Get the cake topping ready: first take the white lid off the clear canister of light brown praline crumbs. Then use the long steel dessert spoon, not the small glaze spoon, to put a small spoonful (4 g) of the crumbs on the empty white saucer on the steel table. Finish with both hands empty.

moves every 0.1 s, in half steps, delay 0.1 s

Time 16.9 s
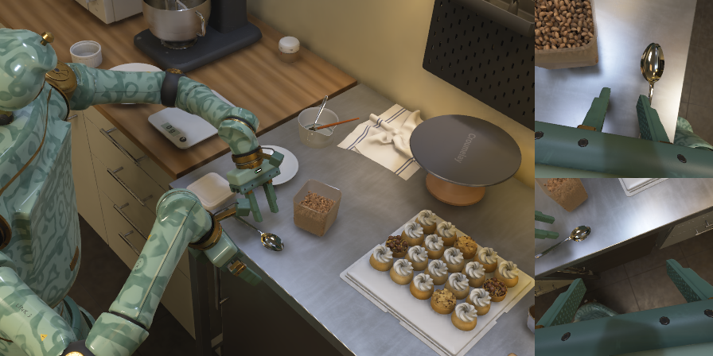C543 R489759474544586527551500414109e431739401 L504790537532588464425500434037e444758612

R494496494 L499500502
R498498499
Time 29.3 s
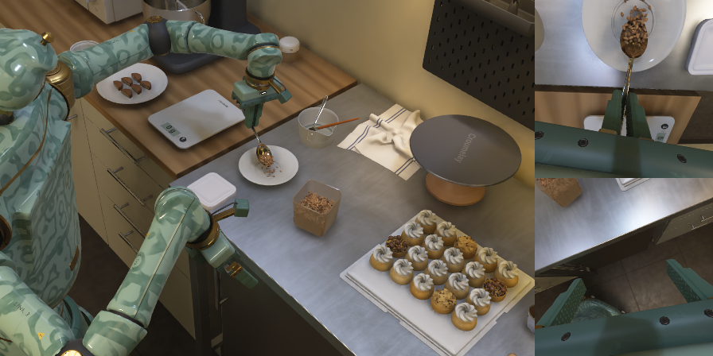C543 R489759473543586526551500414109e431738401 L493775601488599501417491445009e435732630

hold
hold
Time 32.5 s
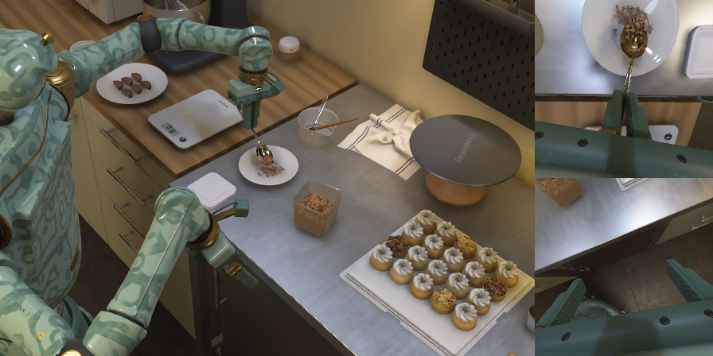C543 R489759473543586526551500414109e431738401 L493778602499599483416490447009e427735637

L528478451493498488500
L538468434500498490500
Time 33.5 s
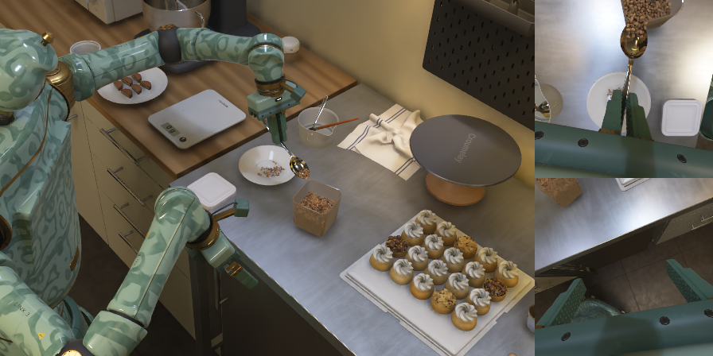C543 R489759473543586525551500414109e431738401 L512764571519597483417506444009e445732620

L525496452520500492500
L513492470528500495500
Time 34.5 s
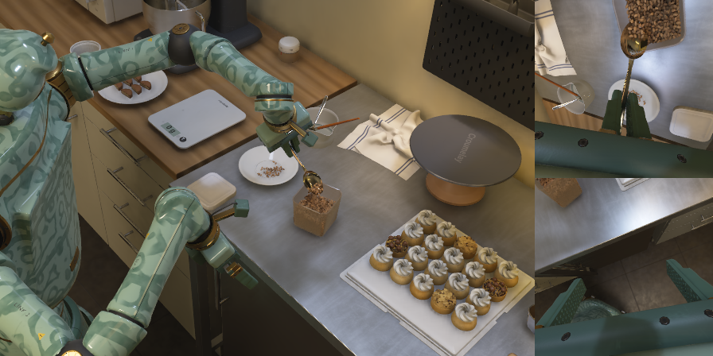C543 R489759473543586525551500414109e431738401 L517759556523591535418537456009e457713591

L499482480534500499500e498458421
L499480480534500499500e494470416
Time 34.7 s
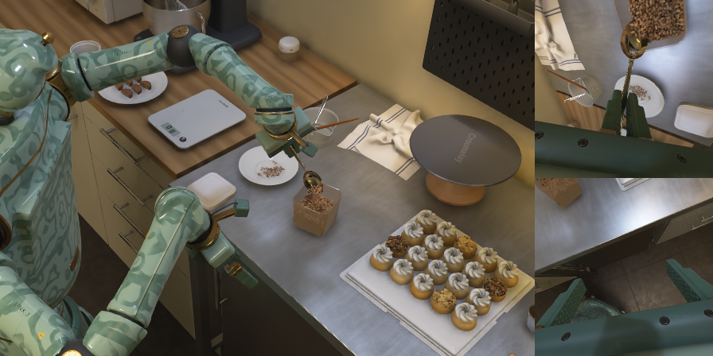C543 R489759473543586525551500414109e431738401 L518757554523584549418544463009e457707579

L498480482532500500500e495480422
L500478486524500500500e493486439
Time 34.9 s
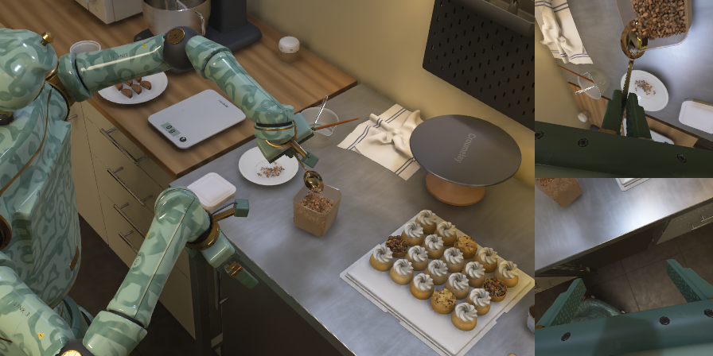C543 R489759473543586526551500414109e431738401 L518755552523579557418547467009e457706574

L500476490517500500500e493490457
L499480494e496494478
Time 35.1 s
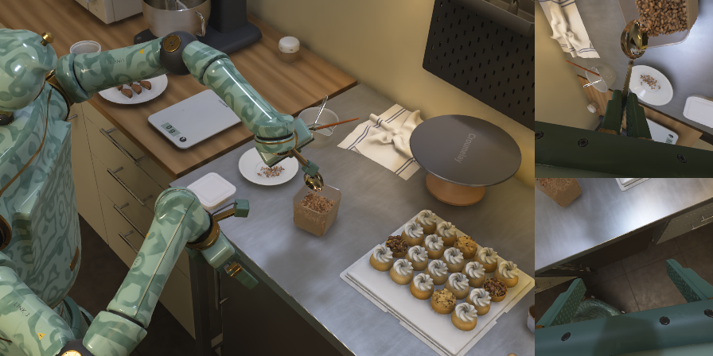C543 R489759473543586526551500414109e431738401 L518753550523572565418550473009e456704565

L498486499503500499500
L499490502
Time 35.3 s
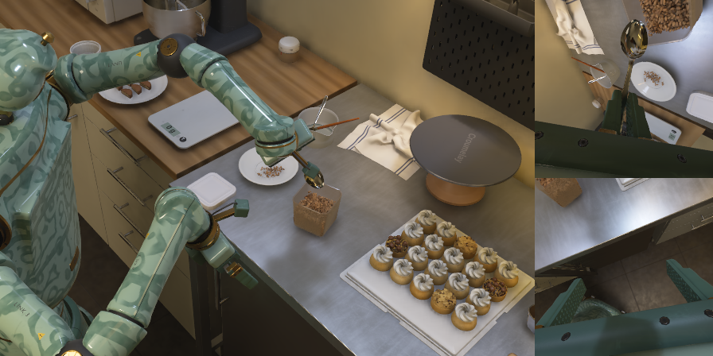C543 R489759473543586526551500414109e431738401 L517751550522571567418551474009e456704565

hold
hold
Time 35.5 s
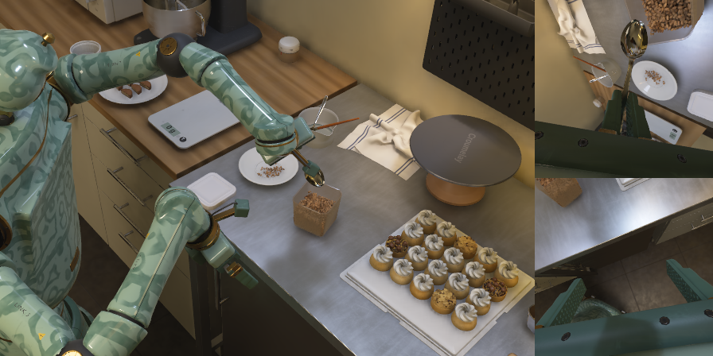C543 R489759473543586526551500414109e431738401 L518750550523571567418551474009e455703565

L498500499
hold
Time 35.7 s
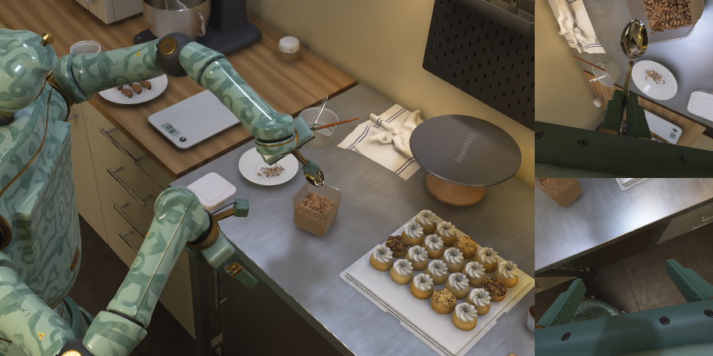C543 R489759473543586526551500414109e431738401 L517750550523571567418551474009e455703565

hold
L496500499494500498500
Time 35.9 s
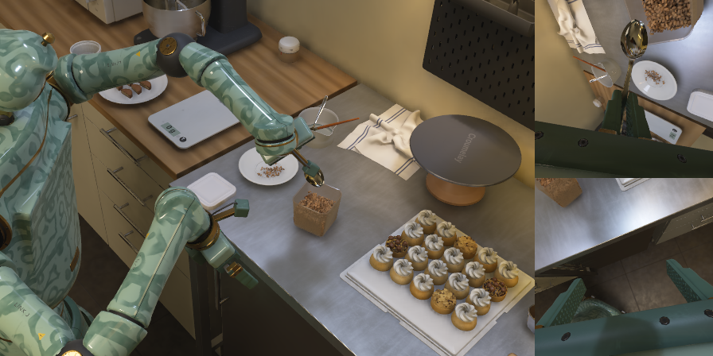C543 R489759473543586526551500414109e431738401 L517750550522571567418551474009e455703564

L491502496488500497500
L484504492477500494500
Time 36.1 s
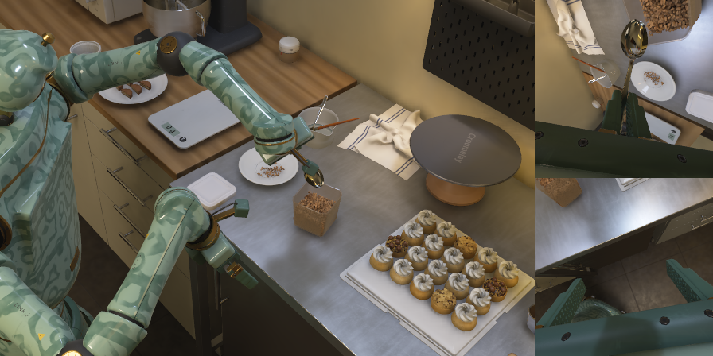C543 R489759473543586526551500414109e431738401 L517750550523572565418551472009e455703565

L478508485468500493500
L475512483463500494500
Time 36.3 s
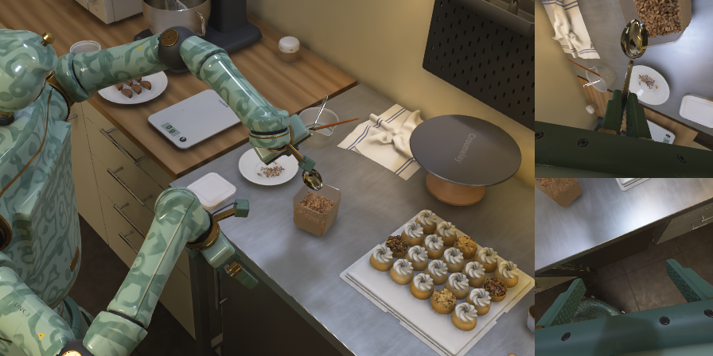C543 R489759473543586526551500414109e431738401 L515751548525577558420550468009e455702570

L475518483461500493500
L475522483460500492500
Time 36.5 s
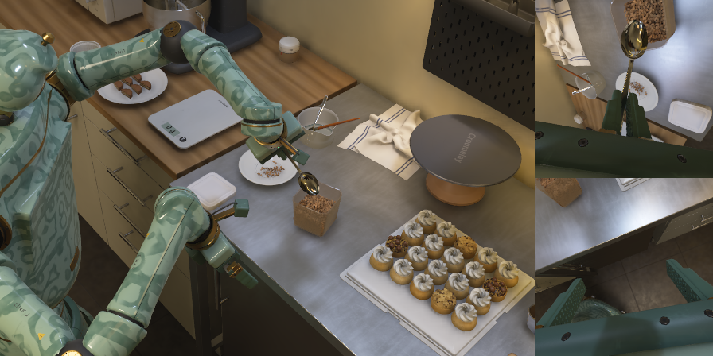C543 R489759473543586526551500414109e431738401 L512753546528585544421547460009e456704581

L473526482460500492500
L473532482460500492500
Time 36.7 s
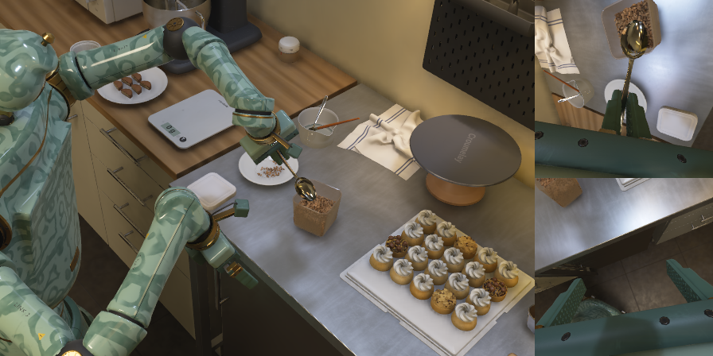C543 R489759473543586526551500414109e431738401 L510756544531590531423543454009e456708589

L475538480461498493500
L475548480461500493500
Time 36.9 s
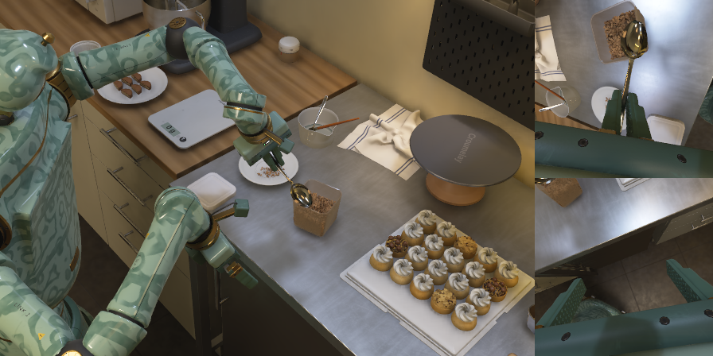C543 R489759473543586526551500414109e431738401 L507760542534592519424539448009e455713596

L475556480461500493500e490586565
L472566481460500492500e485594562
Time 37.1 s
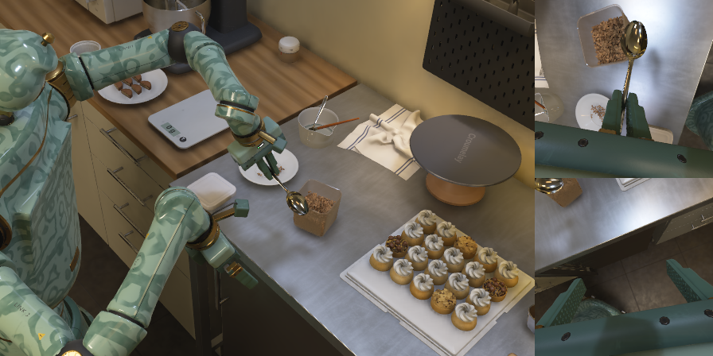C543 R489759473543586526551500414109e431738401 L505765540537593506425533443009e454722602

L473574482460500492500
L473576482460500492500
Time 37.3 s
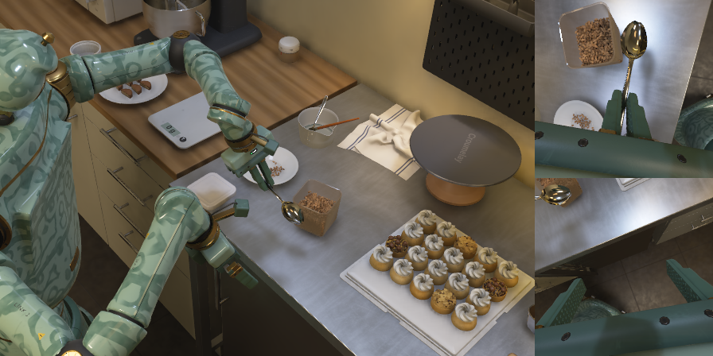C543 R489759473543586526551500414109e431738401 L503771539539592496426529439009e454727605

L473574482461500493500
L475568483467500492500
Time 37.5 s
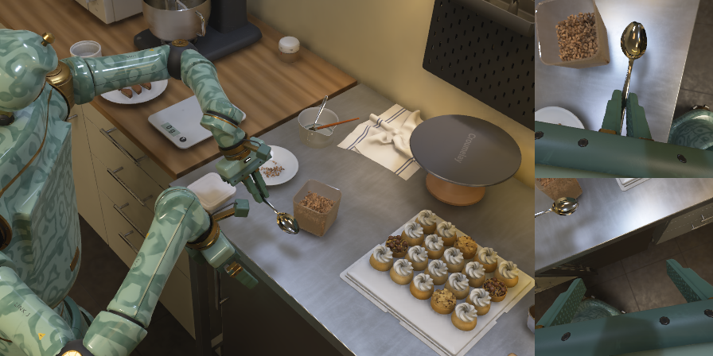C543 R489759473543586526551500414109e431738401 L501779537542589483427522436009e451736611

L480560487473500494500
L488550492483500496500
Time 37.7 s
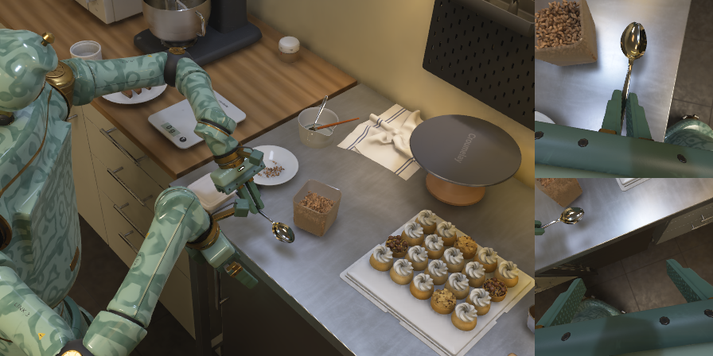C543 R489759473543586526551500414109e431738401 L498786535545585473427517433009e447744615

L493540496
L498528499
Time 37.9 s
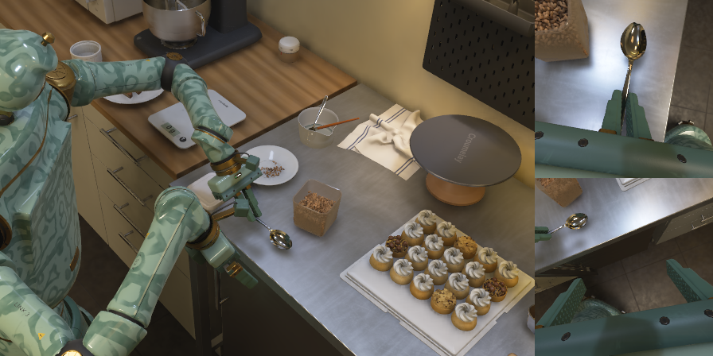C543 R489759473543586526551500414109e431738401 L498791535545584469428514433009e444750617

L498518499
L497510501
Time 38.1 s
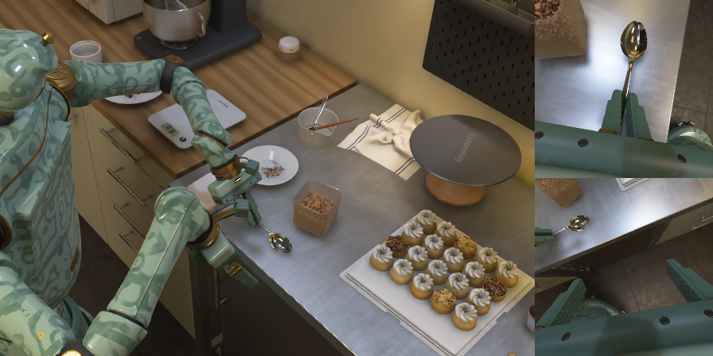C543 R489759473543586526551500414109e431738401 L498794534545583469428514433009e443751617

L497502501500502500517
hold
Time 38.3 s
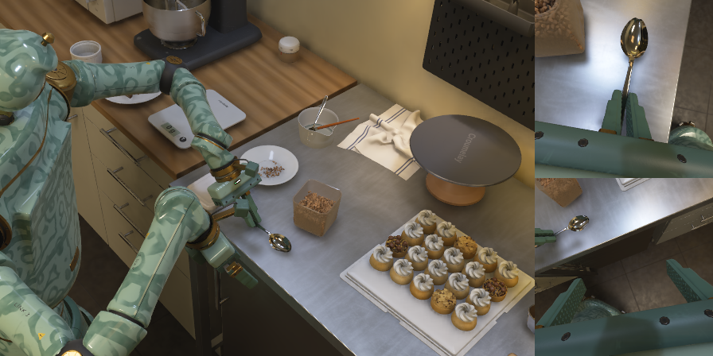C543 R489759473543586526551500414109e431738401 L498794535545583469427514433023e443752618

hold
L500500500
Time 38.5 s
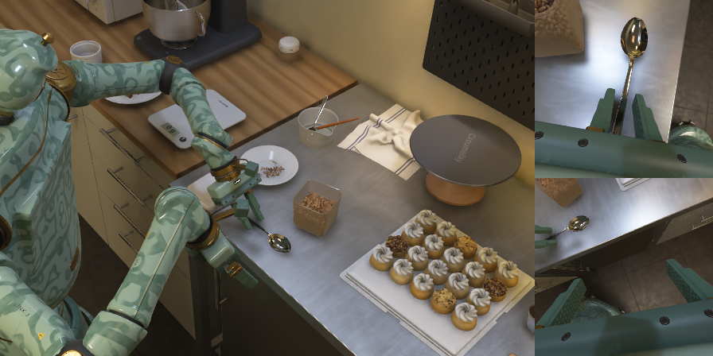C543 R489759473543586526551500414109e431738401 L498794535545583468427514433026e443752618

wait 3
L500490500500500500503
L499480502500498500512
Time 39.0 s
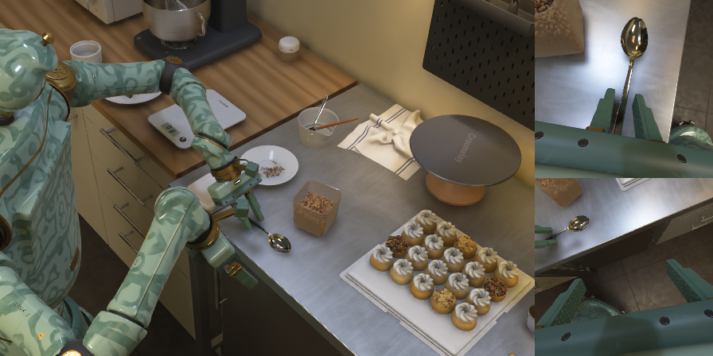C543 R489759473543586526551500414109e431738401 L498794535545583469427514433026e443752618

L497466508499496502500
L497452519498492503510
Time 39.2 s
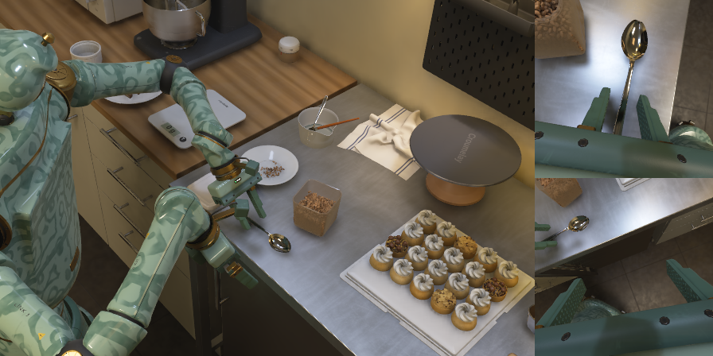C543 R489759473543586526551500414109e431738401 L498792535545583469428514433038e443750618

L493442539497484508500
L488438557499478512511
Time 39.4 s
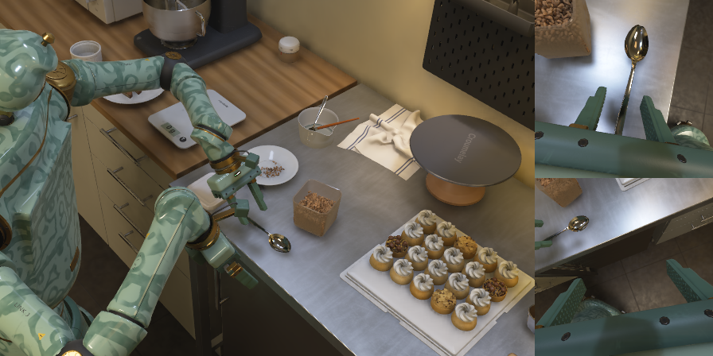C543 R489759473543586526551500414109e431738401 L497788536545584469429513431048e443749619

L485438569498472513500
L484440574497470515508
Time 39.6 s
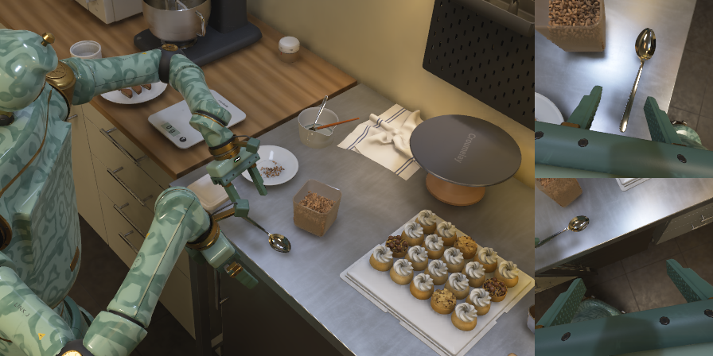C543 R489759473543586526551500414109e431738401 L496782542544585472434510425059e441745622

L485442572497470515500
L487448566498474513504
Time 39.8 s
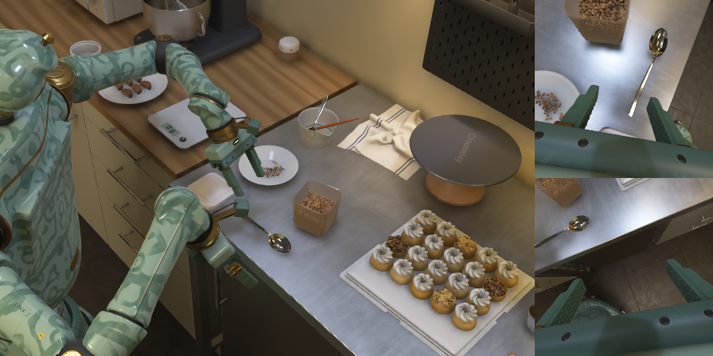C543 R489759473543586526551500414109e431738401 L494774552543587476444504417067e437739628

L489462548499480512500
L491474530500486507500
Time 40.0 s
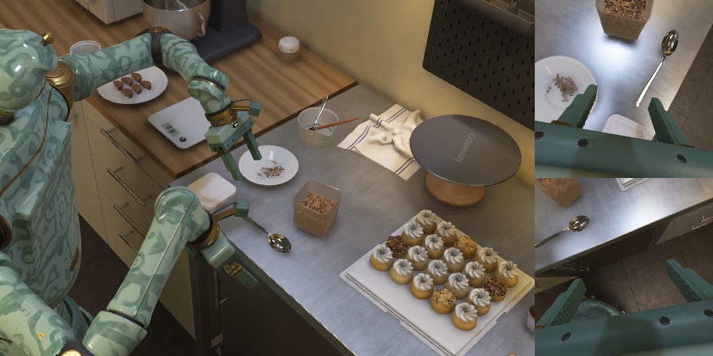C543 R489759473543586526551500414109e431738401 L493770557541588478450502413071e435738630

L497486515
hold
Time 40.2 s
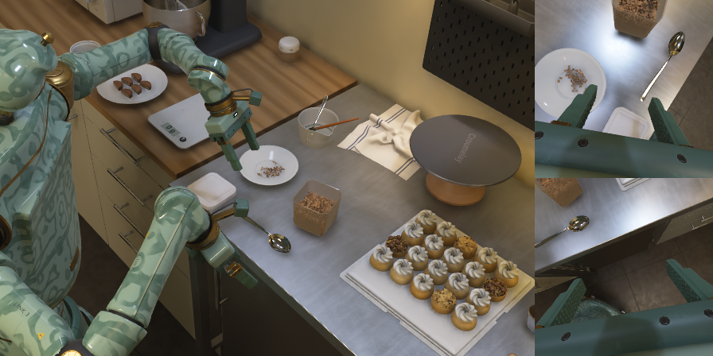C543 R489759473543586526551500414109e431738401 L492766561540590480456500410071e434736631

hold
hold
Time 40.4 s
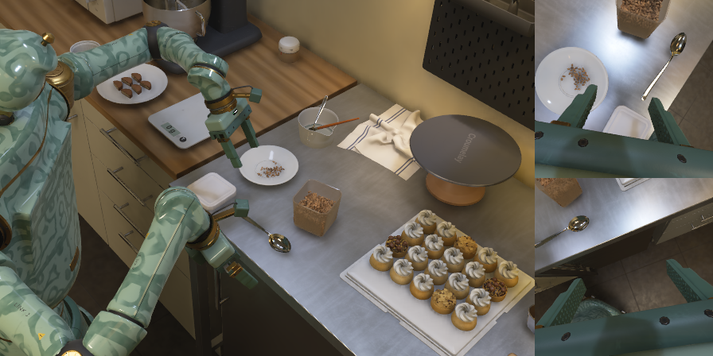C543 R489759473543586526551500414109e431738401 L492766561540590480456500410071e434736631

hold
hold
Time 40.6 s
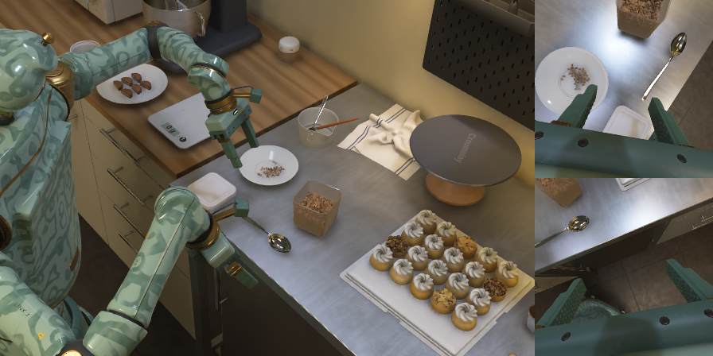C543 R489759473543586526551500414109e431738401 L492766561540590481456500410071e434736631

hold
hold
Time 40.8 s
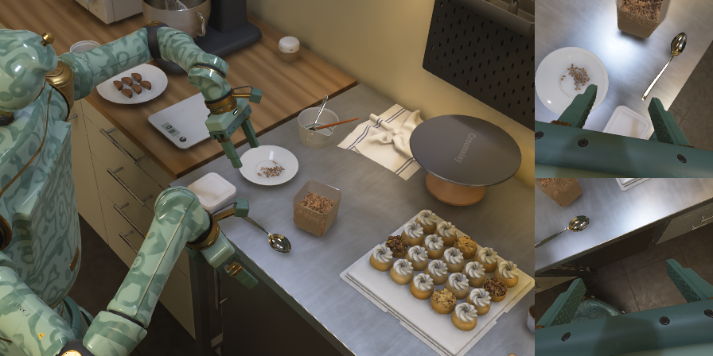C543 R489759473543586526551500414109e431738401 L492766561540590481456500410071e434736631

hold
hold
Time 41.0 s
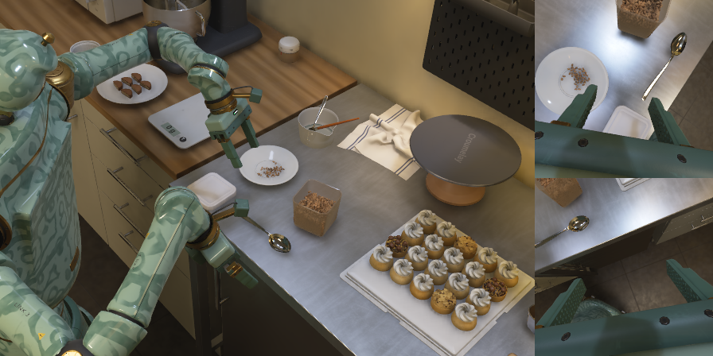C543 R489759473543586526551500414109e431738401 L492766561540590481456500410071e434736631

done
